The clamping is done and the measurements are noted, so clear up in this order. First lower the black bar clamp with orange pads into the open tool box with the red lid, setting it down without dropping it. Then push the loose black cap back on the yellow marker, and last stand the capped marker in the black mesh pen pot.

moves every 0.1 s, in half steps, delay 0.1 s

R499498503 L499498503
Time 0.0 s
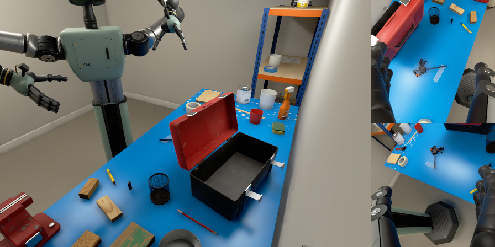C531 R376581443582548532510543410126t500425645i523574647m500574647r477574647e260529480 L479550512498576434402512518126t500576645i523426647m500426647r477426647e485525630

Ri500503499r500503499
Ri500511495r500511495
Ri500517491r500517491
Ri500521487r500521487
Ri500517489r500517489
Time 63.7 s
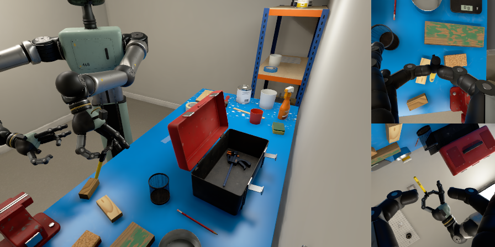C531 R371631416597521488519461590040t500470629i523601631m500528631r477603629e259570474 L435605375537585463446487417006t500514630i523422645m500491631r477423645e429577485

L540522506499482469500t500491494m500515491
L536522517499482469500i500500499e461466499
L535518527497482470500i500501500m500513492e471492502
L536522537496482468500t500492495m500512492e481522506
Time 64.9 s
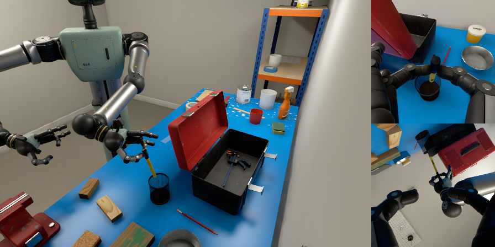C531 R370632417597522490519459589040t500470629i523601631m500528631r477603629e258571476 L463618395590540480475509404006t500514630i523423645m500491631r477423645e439588488

L506500511t500495497m500508495
Lm500507496
hold
L503498505
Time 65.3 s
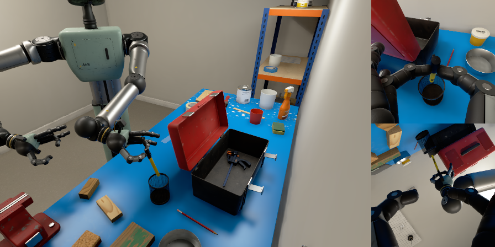C531 R370633417597522489519459589040t500470629i523601631m500528631r477603629e258571476 L464619396591537481476510403006t500515630i523423645m500491631r477423645e440589488

hold
hold
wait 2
L506520511498502501500
L510544515496504502500
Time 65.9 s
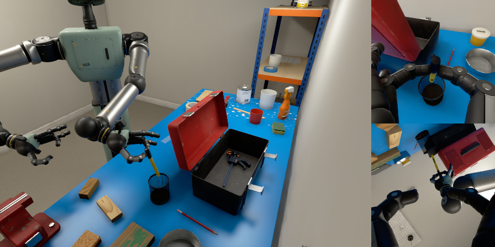C531 R370633417597522490519459589040t500470629i523601631m500528631r477603629e258571476 L464619396591538481476509403006t500515630i523423645m500491631r477423645e440589488

R504498503 L510560515496506502500
L506564511496506502500
L502564508499504503500
R499498503 L501562506499504503500
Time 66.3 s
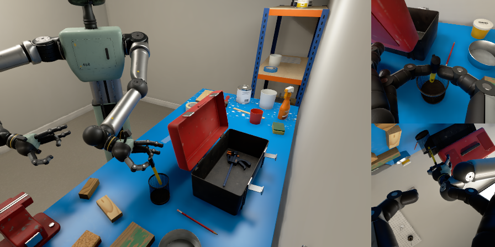C531 R371633417597522489519459589040t500470629i523601631m500528631r477603629e258571475 L466633398589539477472507404006t500514630i523423645m500491631r477423645e441595491

L501550506
L503536505498502501500
L503524505
L503516505498502501500
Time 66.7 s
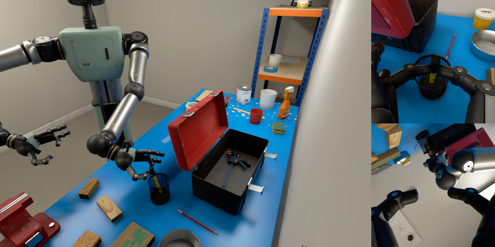C531 R370633417597522489519459589040t500470629i523601631m500528631r477603629e258571475 L466644398589539475471506405006t500514630i523423645m500491631r477423645e436601494

L503512505
L503510505
hold
L502500504
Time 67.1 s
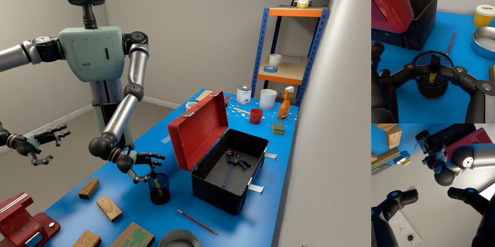C531 R370633417597522489519459589040t500470629i523601631m500528631r477603629e258571475 L466647398588539475470506405006t500514630i523423645m500491631r477423645e435602495

hold
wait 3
L501496506
hold
hold
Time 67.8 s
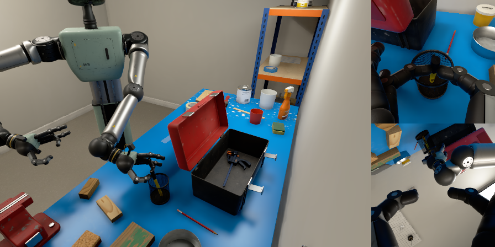C531 R370633417597522489519459589040t500470629i523601631m500528631r477603629e258571475 L466647398588540474470506405006t500514630i523423645m500491631r477423645e435602495

L503500505
L503504505
hold
hold
